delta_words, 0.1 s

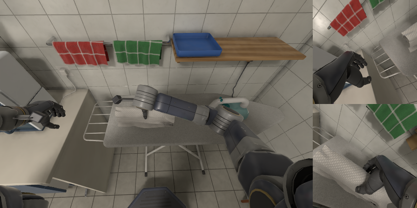R -50 487 375, 0 100 1, -2 -1 100, 47, tips 16 2 124, 21 64 126, 4 63 126, -13 62 122, -28 90 109. L -393 428 272, 0 100 8, 7 8 -99, 37, tips 15 -21 124, 21 -73 125, 4 -73 125, -13 -73 122, -28 -74 109. Base. Camera 1530, 0 77 64, 100 0 0

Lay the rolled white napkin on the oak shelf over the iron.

R up 23 tipaway 0 close 15t499520500i500491497m500494498r500496499l500500500 L left 1 up 24 tipaway 0 close 1t500500500i500500500m500501500r500500500l500500500 B500500500
